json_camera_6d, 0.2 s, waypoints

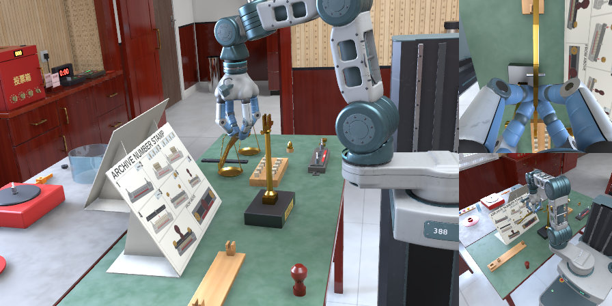R 26 -52 1288, 7 94 33, -46 -26 85, 6, tips 0 -12 155, 13 0 156, 0 13 156, -12 0 155. Base. Camera 1413, -7 -94 -33
{"arm": {"position": [0.026, -0.052, 1.288], "rotation": [-0.888, 0.206, -0.412, -0.455, -0.262, 0.851], "gripper": 0.006, "thumb": [0.000, -0.012, 0.155], "index": [0.013, 0.000, 0.156], "middle": [0.000, 0.013, 0.156], "ring": [-0.012, 0.000, 0.155]}, "base": [0.000, 0.000, 0.000]}

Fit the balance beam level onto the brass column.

{"arm": {"position": [0.036, -0.093, 1.322], "rotation": [-0.892, 0.205, -0.403, -0.447, -0.256, 0.857], "gripper": 0.000, "thumb": [0.000, 0.014, 0.136], "index": [-0.025, -0.001, 0.124], "middle": [0.000, -0.025, 0.124], "ring": [0.025, -0.001, 0.124]}, "base": [0.000, 0.000, 0.000]}
